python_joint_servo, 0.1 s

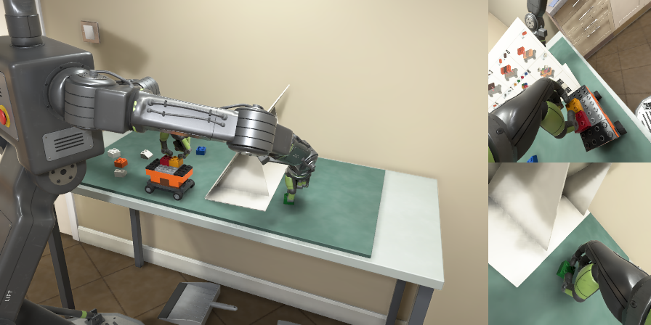R joints 79 52 -113 66 128 -28 -48, 572 -342 27, 0 0 -100, 79 61 0, 8, tips 17 31 106, 18 63 107, 7 45 63, -10 43 56, -22 42 51. L joints 56 26 -72 115 54 -67 13, 374 -45 120, 0 0 -100, -36 93 0, 8, tips 18 -31 106, 18 -63 108, 6 -44 73, -10 -40 64, -22 -39 58. Torso joints 460. Base. Camera -330 -966 693, 66 60 -45, 69 -73 4
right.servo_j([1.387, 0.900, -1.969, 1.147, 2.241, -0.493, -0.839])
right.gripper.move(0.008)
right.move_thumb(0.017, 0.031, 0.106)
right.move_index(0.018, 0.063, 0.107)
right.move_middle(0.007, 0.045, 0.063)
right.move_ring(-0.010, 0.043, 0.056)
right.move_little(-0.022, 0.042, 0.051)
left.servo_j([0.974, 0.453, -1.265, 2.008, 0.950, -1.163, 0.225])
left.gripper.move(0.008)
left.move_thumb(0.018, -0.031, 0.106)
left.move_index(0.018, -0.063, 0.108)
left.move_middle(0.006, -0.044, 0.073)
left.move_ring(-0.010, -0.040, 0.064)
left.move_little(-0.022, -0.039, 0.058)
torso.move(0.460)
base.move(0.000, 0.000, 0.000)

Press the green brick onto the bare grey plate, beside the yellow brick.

right.servo_j([1.383, 0.898, -1.968, 1.142, 2.242, -0.493, -0.842])
right.gripper.move(0.000)
right.move_thumb(0.018, 0.039, 0.103)
right.move_index(0.019, 0.056, 0.105)
right.move_middle(0.007, 0.044, 0.063)
right.move_ring(-0.011, 0.042, 0.056)
left.servo_j([0.976, 0.445, -1.266, 1.997, 0.950, -1.163, 0.223])
left.gripper.move(0.003)
left.move_thumb(0.018, -0.034, 0.107)
left.move_index(0.018, -0.059, 0.108)
left.move_middle(0.006, -0.044, 0.074)
left.move_ring(-0.010, -0.040, 0.066)
left.move_little(-0.021, -0.040, 0.059)
